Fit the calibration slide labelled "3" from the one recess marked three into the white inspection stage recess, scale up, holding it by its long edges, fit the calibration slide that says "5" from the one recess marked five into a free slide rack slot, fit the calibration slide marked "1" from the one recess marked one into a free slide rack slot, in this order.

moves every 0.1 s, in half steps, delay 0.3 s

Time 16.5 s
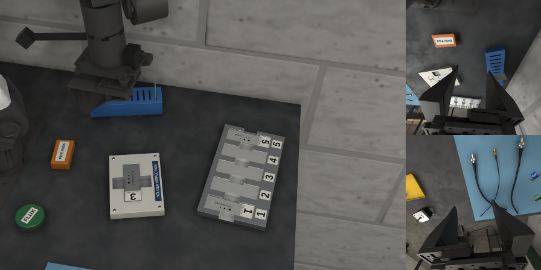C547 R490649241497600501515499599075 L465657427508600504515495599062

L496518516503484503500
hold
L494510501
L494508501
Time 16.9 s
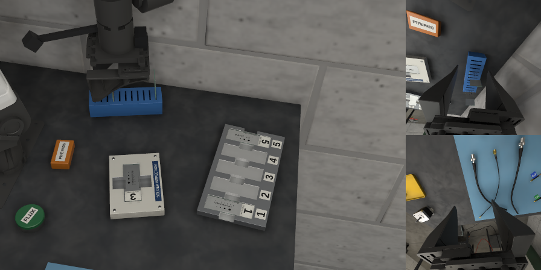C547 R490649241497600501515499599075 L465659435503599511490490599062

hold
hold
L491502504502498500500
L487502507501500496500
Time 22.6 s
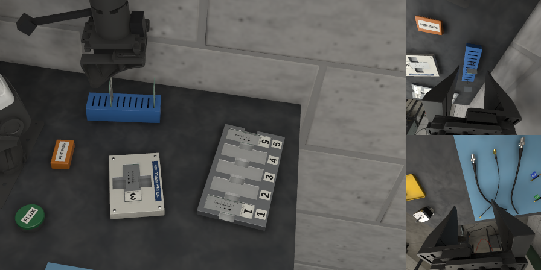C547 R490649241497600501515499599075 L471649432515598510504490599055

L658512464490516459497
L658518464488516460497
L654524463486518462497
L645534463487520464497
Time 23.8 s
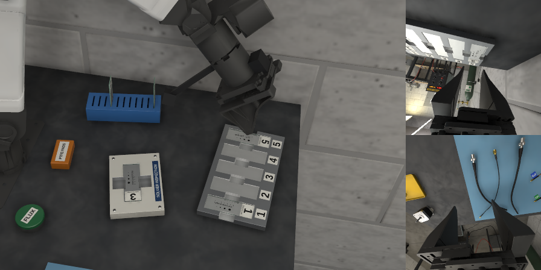C547 R490649241497600501515499599075 L535664417565574484526498597037

hold
hold
L497522495499500502500
L495530497503500503500
L495538497
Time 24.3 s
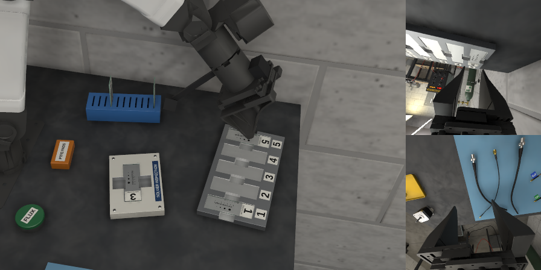C547 R490649241497600501515499599075 L535665417565574484526498597035

L496540499502502501500
L498534499
L498526499
L500518498
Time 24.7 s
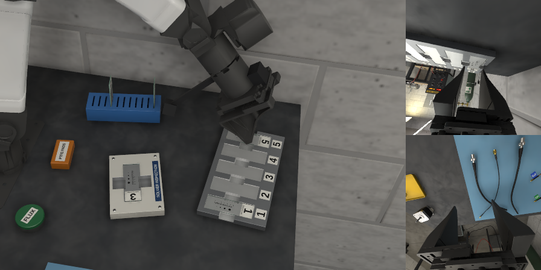C547 R490649241497600501515499599075 L534670417565575485526497597035

hold
hold
hold
L495516497501500504497
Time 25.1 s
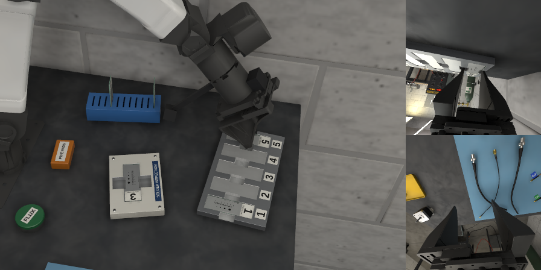C547 R490649241497600501515499599075 L535671417565574485526496597035

hold
hold
L495516497501502504497
hold
L495516497501502504497
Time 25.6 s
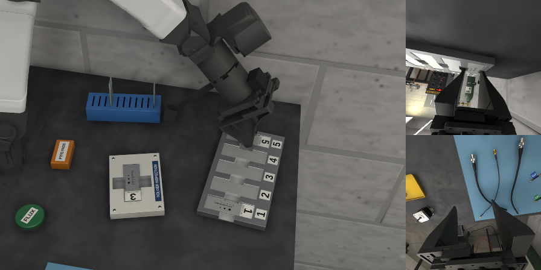C547 R490649241497600501515499599075 L535671417565574486526496597032

hold
L495516497501500504497
hold
hold
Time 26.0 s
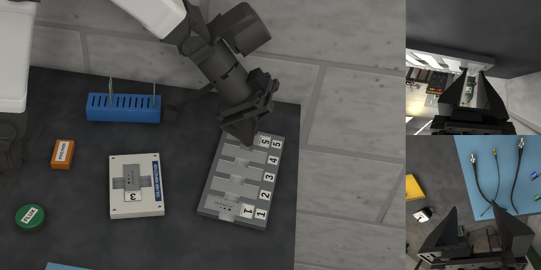C547 R490649241497600501515499599075 L535671417565574485526496596026

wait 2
L493516498499500504496
L498508499500500502509
L501494498502502500500
L501480498500500502500
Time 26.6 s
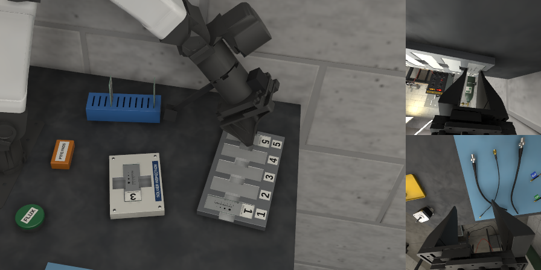C547 R490649241497600501515499599075 L535671417565574485526496597025

L499468496499498504509
L488462486500498516509
L472462472503498534509
L452462457506498554509
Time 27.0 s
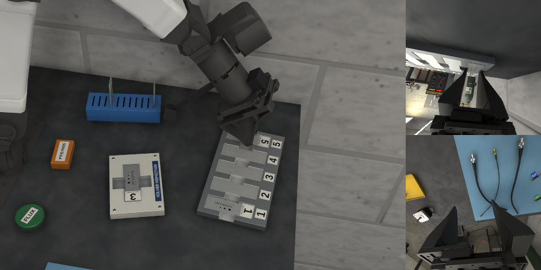C547 R490649241497600501515499599075 L534670417563576485526497597025

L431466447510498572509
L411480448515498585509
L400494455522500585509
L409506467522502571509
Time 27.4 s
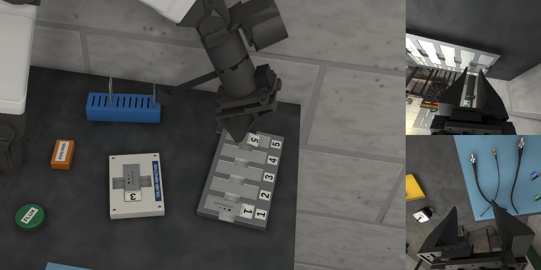C547 R490649241497600501515499599075 L526664410538592489525502597026

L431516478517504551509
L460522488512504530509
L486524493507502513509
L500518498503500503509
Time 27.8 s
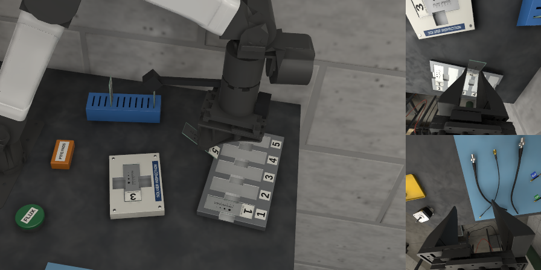C547 R490649241497600501515499599075 L509664404493600501525501597026

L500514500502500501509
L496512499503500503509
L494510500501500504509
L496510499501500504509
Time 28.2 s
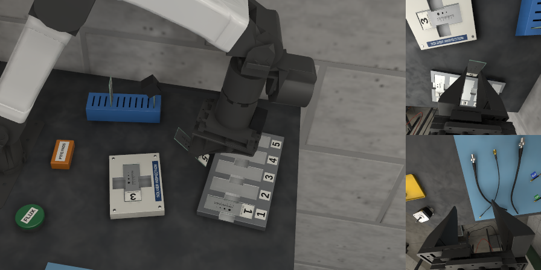C547 R490649241497600501515499599075 L508666403489599503526500597026

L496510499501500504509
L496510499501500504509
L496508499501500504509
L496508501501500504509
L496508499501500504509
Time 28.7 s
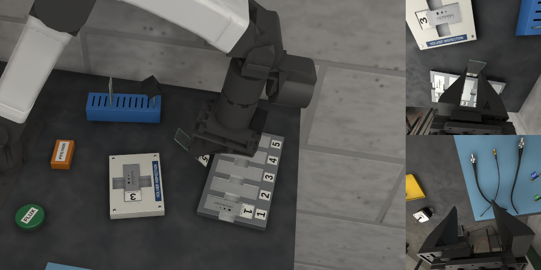C547 R490649241497600501515499599075 L508666403489599503526500597026

L498512499502500501509
L500518498502500501509
L505522497502500501509
L515520494502500500509
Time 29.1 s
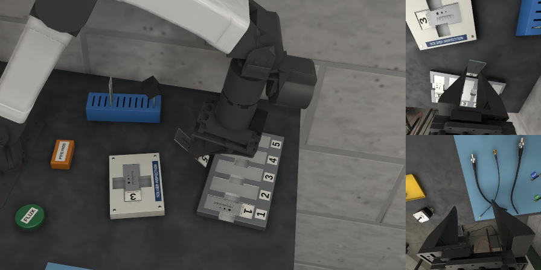C547 R490649241497600501515499599075 L508667403489599503526500597026

L521512493502500500509
L525500494502498500509
L525490494502498500509
L531488492501500498509
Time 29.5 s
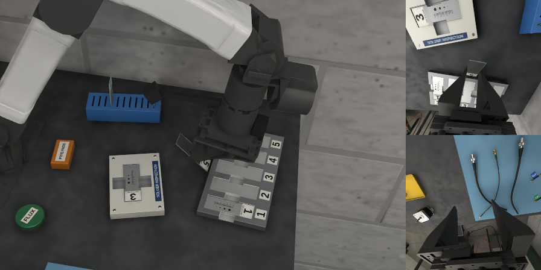C547 R490649241497600501515499599075 L510669402489599503526500597026

L539488490501500496509
L545490489500500494509
L547492490500500492509
L547496490499500490509
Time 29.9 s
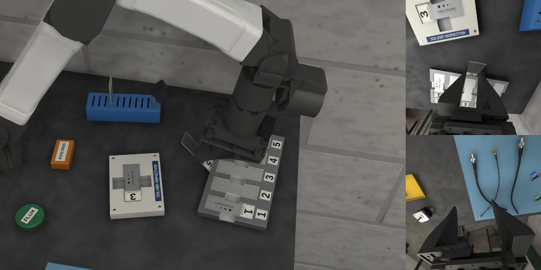C547 R490649241497600501515499599075 L511667401485599504526500597026

L539500490499500490509
hold
L523506494500500494509
hold
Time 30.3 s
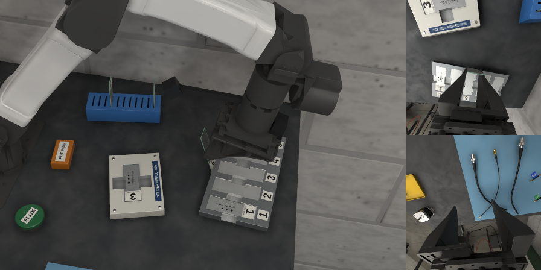C547 R490649241497600501515499599075 L516665400485599503526500597026

L521506493
hold
hold
hold
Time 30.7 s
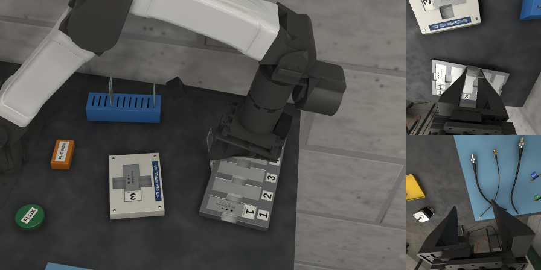C547 R490649241497600501515499599075 L516665400485599504526500597026

L508500498
L496496501
L491500504500500492500
L493502504499500490500
L499500502
L502498501
hold
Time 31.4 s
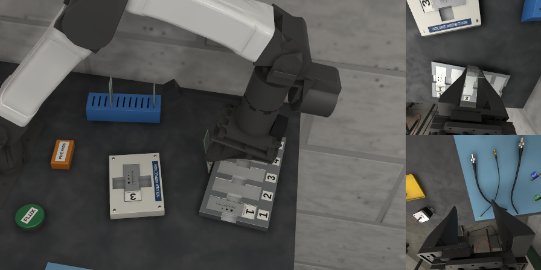C547 R490649241497600501515499599075 L514666401487599504526500597026

hold
L500494502
L500494502
hold
hold
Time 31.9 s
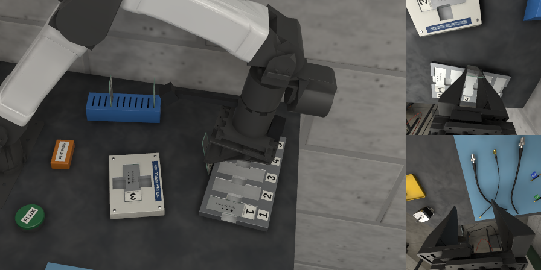C547 R490649241497600501515499599075 L515667401489599503526500597026

hold
L509496504
L516498504
L520496499499500496500
L521494495
L519498495
L522500497
